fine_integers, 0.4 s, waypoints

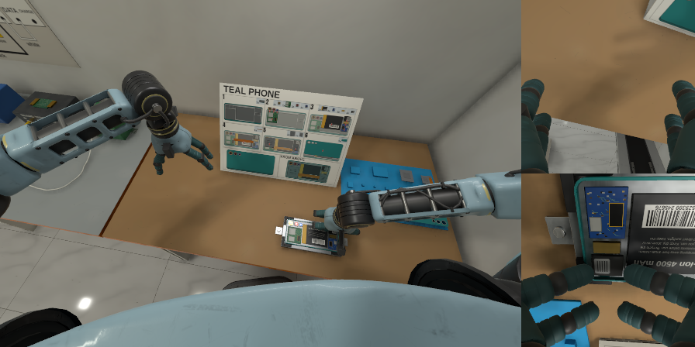R 296 -255 16, 15 -11 -98, 28 96 -6, 21, tips 19 -18 109, 19 19 108, -19 16 108, -19 -16 108. L 461 160 189, 0 0 -100, 0 -100 0, 112, tips 19 66 131, 19 -66 131, -19 -66 131, -19 66 131. Base. Camera 121 -8 665, 51 -6 -86, -11 -99 0
29641,-25491,1572,4112,29420,-1316,2132,1855,-1821,10909,1857,1932,10848,-1857,1563,10774,-1857,-1561,10798,46141,16043,18853,-31411,12,-43,11170,1856,6611,13104,1857,-6614,13101,-1857,-6614,13101,-1857,6614,13101,0,0,0

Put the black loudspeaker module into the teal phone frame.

29617,-25555,2895,4111,29404,-1316,2232,1855,-1909,10960,1857,1798,10875,-1857,1764,10774,-1857,-1762,10798,46165,15944,18863,-31402,-4,34,11170,1856,6612,13103,1857,-6615,13100,-1857,-6615,13100,-1857,6616,13100,-30,-17,-4
